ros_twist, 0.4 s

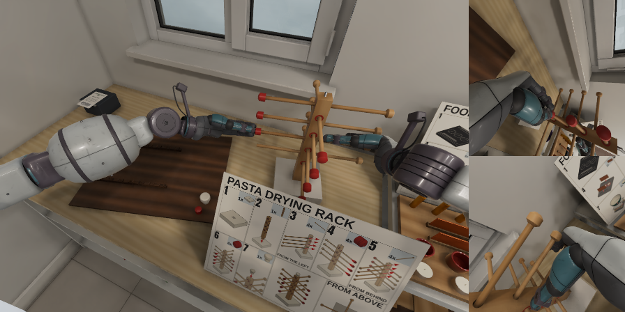R 741 -137 226, 46 80 -38, 67 -59 -45, 119, tips 22 -13 152, 30 125 155, 6 132 154. L 708 131 223, 8 -100 -1, -71 -6 71, 0, tips 22 -51 153, 33 -66 155, 9 -62 153. Base. Head 17 48. Camera 189 23 685, 64 19 -74, 29 -96 0

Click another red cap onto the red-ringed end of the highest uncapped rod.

right_twist: {linear: {x: -0.002, y: 0.025, z: 0.000}, angular: {x: 0.00, y: 0.00, z: 0.00}}
right_gripper: {position: 0.119}
right_thumb: {thumb_x: 0.000, thumb_y: 0.000, thumb_z: 0.000}
right_index: {index_x: 0.000, index_y: 0.000, index_z: 0.000}
right_middle: {middle_x: 0.000, middle_y: 0.000, middle_z: 0.000}
left_twist: {linear: {x: -0.001, y: -0.029, z: 0.000}, angular: {x: 0.00, y: 0.00, z: 0.00}}
left_gripper: {position: 0.000}
left_thumb: {thumb_x: 0.007, thumb_y: -0.058, thumb_z: -0.026}
left_index: {index_x: -0.007, index_y: 0.030, index_z: -0.013}
left_middle: {middle_x: -0.003, middle_y: 0.025, middle_z: -0.015}
cmd_vel: {linear: {x: 0.000, y: 0.000}, angular: {z: 0.000}}
head: {pan: 0.00, tilt: 0.00}
